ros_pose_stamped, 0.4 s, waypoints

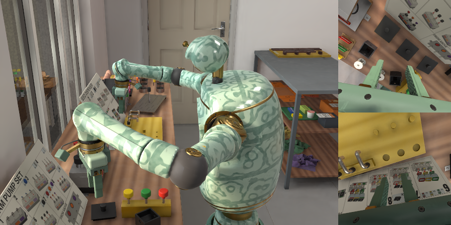R 525 -420 133, 5 1 -100, 1 100 1, 27. L 459 402 227, 0 0 -100, 50 -87 0, 47. Base. Camera 213 1276 807, 4 -93 -37, -100 -5 0
right_pose: {position: {x: 0.5247, y: -0.4203, z: 0.1328}, orientation: {x: 0.006, y: 1.000, z: 0.006, w: 0.025}}
right_gripper: {position: 0.0271}
left_pose: {position: {x: 0.4587, y: 0.4024, z: 0.2269}, orientation: {x: 0.966, y: 0.259, z: -0.001, w: 0.002}}
left_gripper: {position: 0.0474}
base: {forward: 0.0000, left: 0.0000, turn_left: 0.000}

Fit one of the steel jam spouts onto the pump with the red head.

right_pose: {position: {x: 0.5006, y: -0.5079, z: 0.0829}, orientation: {x: -0.034, y: 0.999, z: 0.001, w: 0.036}}
left_pose: {position: {x: 0.4587, y: 0.4027, z: 0.2268}, orientation: {x: 0.966, y: 0.259, z: -0.001, w: 0.002}}
base: {forward: 0.0001, left: 0.0000, turn_left: 0.000}
